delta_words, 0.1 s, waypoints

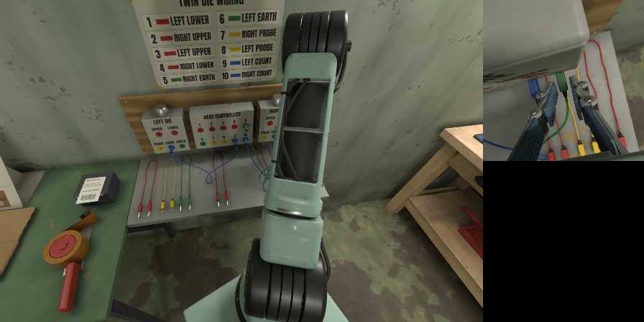R 198 611 698, -6 95 30, 99 1 15, 23. Camera 750, 0 74 67, 100 0 0

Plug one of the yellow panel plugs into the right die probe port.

R right 1 up 13 near 6 tipright 1
